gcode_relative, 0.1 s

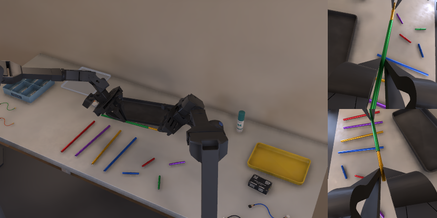R 432 -122 101, -6 58 -81, 100 10 0, 6. L 419 33 97, 4 -59 -80, -100 -8 1, 8. Camera -547 -661 1144, 67 36 -65, 47 -88 -1

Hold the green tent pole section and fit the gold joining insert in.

T1 G91 G1 X0.0 Y0.8 Z0.0 A0.0 B0.0 C0.0 S1.2
T2 G91 G1 X0.0 Y0.0 Z0.0 A0.0 B0.0 C0.0 S2.6
